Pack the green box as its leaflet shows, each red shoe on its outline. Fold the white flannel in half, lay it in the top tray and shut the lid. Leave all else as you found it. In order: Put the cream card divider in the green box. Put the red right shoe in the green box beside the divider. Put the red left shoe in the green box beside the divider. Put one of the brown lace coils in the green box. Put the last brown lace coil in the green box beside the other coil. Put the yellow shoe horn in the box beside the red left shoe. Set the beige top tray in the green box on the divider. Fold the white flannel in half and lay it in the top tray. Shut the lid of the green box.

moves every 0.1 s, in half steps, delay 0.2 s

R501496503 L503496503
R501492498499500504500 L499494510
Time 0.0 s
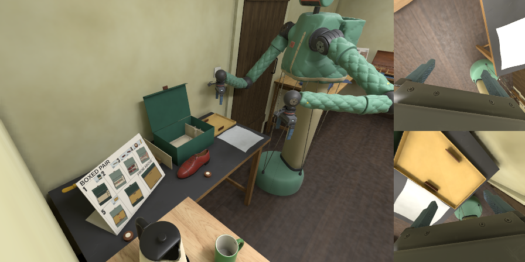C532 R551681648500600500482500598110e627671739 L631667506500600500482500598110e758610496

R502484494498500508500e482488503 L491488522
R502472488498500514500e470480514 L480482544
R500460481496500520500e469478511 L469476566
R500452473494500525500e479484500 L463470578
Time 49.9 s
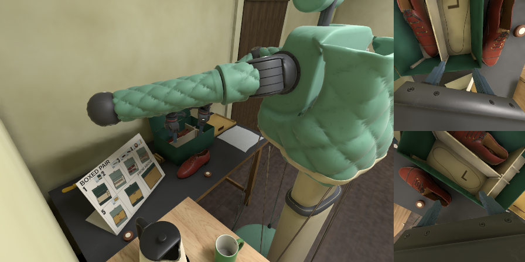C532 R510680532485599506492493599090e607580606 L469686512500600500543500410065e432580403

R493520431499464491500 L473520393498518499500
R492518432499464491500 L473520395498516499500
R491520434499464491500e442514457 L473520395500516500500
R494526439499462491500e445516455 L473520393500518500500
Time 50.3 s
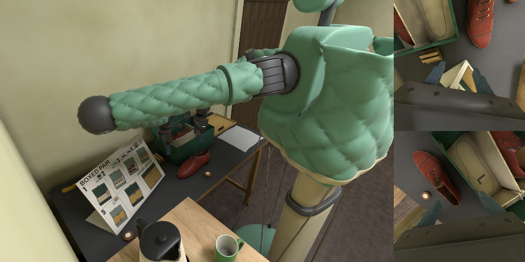C532 R508685517490599501465495594090e596582599 L463691490500600500531500405065e437574382

R497534449499464491500e453520458 L473520393500518500500
R499540464500466494500e462524463 L473518395499516502500
R501542477502468494500e467522466 L473518395499516502500
R503538490503474497500 L473520395500516500500
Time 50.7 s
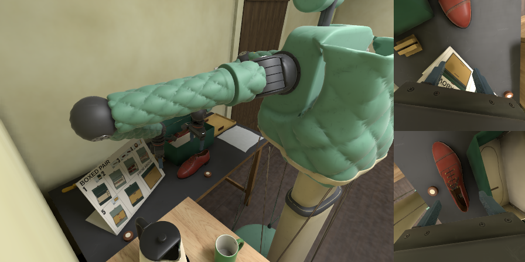C532 R506692505497600498441499581090e585585591 L456696467500600500518500402065e443567365

R503526497503482499500 L473518395500516500500
R504514501 L474518395500518500500
L474520395500518500500e527478460
L473520395499516502500e527482462
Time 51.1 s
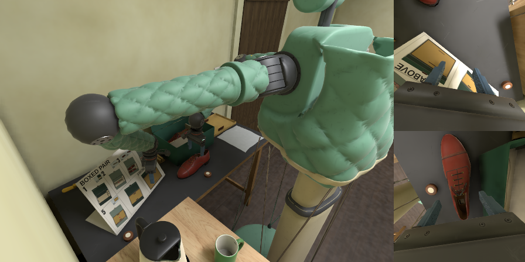C532 R505700502500600500426500568090e580588586 L449701444500600500506500400065e450559352

L473518395499516502500
L473518393500518500500
L474522395500518500500
L471520392500516500500
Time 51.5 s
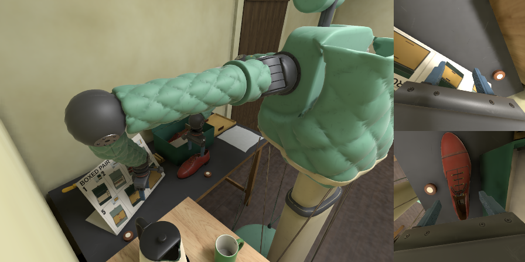C532 R505700502500600500426500567090e580588586 L443705422500600500493500400065e458553342

L473518395500516500500
L476518398499516502500e506490494
L478516405499516502500e503496497
L481512427500512500500e500502500
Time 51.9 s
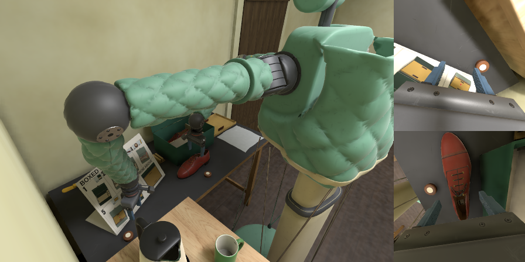C532 R505701502500600500426500567090e580588586 L437710402500600501482501402065e461547338

L488508452498508499500e494506506
L495502475
hold
L504496499
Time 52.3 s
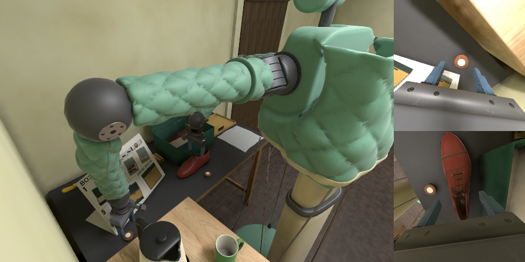C532 R505701501500600500426500567090e581589586 L432714383500600500471500404065e463545336

hold
hold
hold
hold
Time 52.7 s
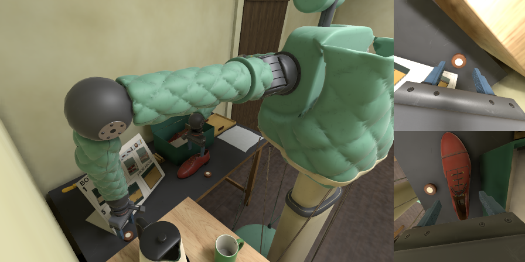C532 R505701502500600500426500567090e581588586 L432714382500600500471500404065e463545336

R500496500
hold
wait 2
R503512499
R503530499500498500500
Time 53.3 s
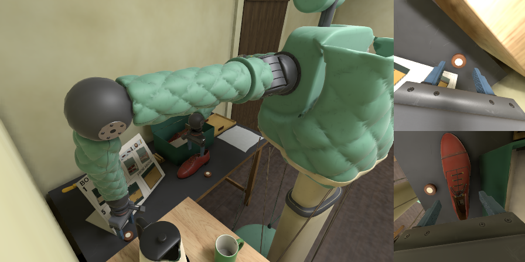C532 R505701502500600500426500567090e580588586 L432714382500600500471500404065e463545336

R501546498
R500554500e487536475
R503560499
R502558501
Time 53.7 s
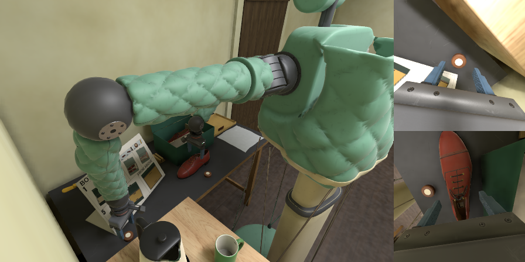C532 R505707502500600500425500567090e580593585 L432714382500600500471500404065e463545336

R504548499
R504536499e507546485
R502518501e507536490
Re499520489
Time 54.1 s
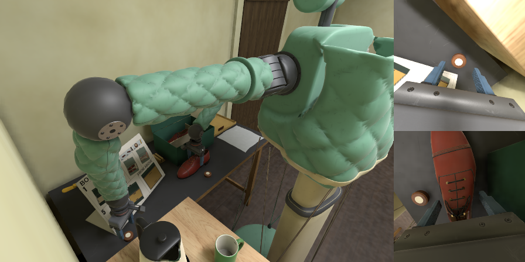C532 R505719502500600500425501567090e580600581 L432714382500600500471500404065e463545336

hold
R503496497500500500460
hold
hold
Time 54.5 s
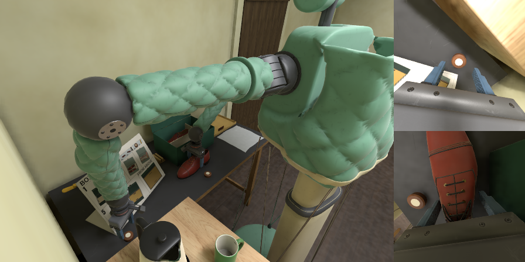C532 R505722502500600500425500567090e581604581 L432714382500600500471500404065e463545336

hold
R504496501
R504482501
R503466499
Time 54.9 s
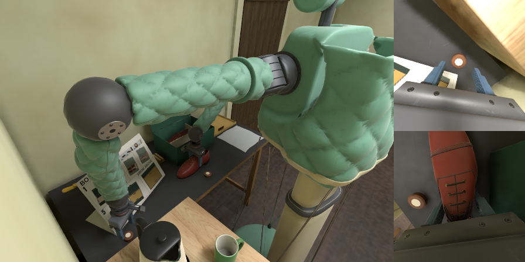C532 R505722501500600500425501567065e581604581 L432714382500600500471500404065e463545336

R503442499
R503422499
R500408500e493450515
R503414499e489450509
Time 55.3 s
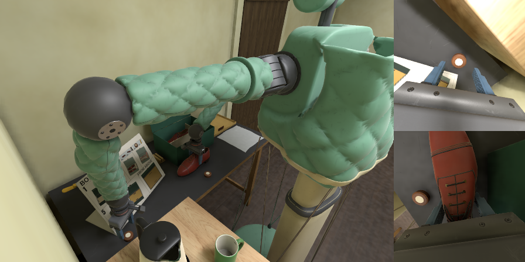C532 R505716502500600500425501567064e582601583 L432714382500600500471500404065e463545336

R502428501
R503452499
R503474499
hold
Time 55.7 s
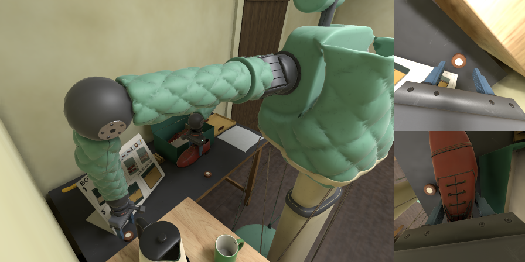C532 R505699502500600500425500567064e582590587 L432714382500600500471500404065e463545336

hold
hold
hold
R505490497502506501500 L504508499
R508484496502512501500 L504522499
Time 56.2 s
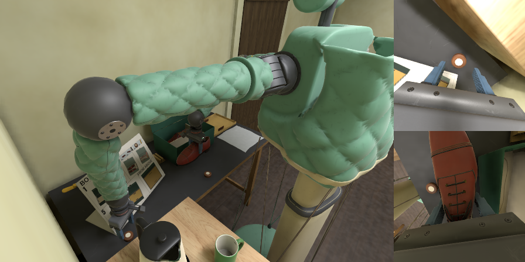C532 R505697502500600500425501567064e582589587 L432714382500600500471500404065e463545336

R509476492500522500500 L504536501
R511470491500530500500 L503542503
R514466490500536500500 L503538503
R514464488500538500500 L504526501501500503467
